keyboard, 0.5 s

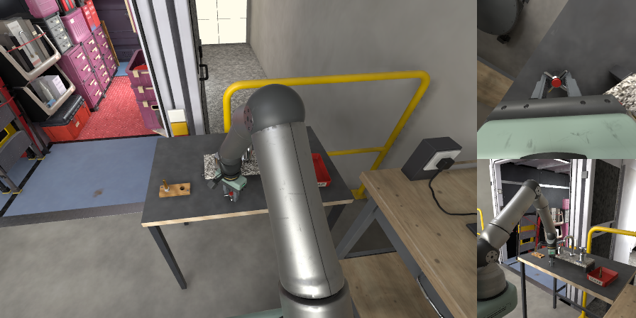R -28 714 534, 0 100 1, -79 -1 61, 34. Base. Head -8 44. Camera 736, 0 70 72, 100 0 0

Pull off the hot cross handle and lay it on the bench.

> z16
